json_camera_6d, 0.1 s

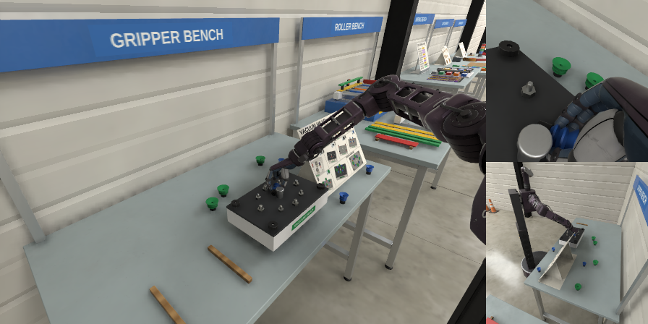R 117 93 910, -12 98 18, -90 -18 40, 18, tips 12 24 104, 19 54 105, 6 54 105, -8 34 49, -18 34 44. Base. Camera 635, -3 -88 -47
{"arm": {"position": [0.117, 0.093, 0.910], "rotation": [-0.419, 0.112, -0.901, -0.900, -0.181, 0.396], "gripper": 0.018, "thumb": [0.012, 0.024, 0.104], "index": [0.019, 0.054, 0.105], "middle": [0.006, 0.054, 0.105], "ring": [-0.008, 0.034, 0.049], "little": [-0.018, 0.034, 0.044]}, "base": [0.000, 0.000, 0.000]}

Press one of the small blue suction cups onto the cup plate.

{"arm": {"position": [0.117, 0.093, 0.910], "rotation": [-0.419, 0.111, -0.901, -0.900, -0.181, 0.397], "gripper": 0.003, "thumb": [0.014, 0.036, 0.101], "index": [0.019, 0.048, 0.103], "middle": [0.005, 0.049, 0.103], "ring": [-0.008, 0.035, 0.047], "little": [-0.018, 0.034, 0.044]}, "base": [0.000, 0.000, 0.000]}
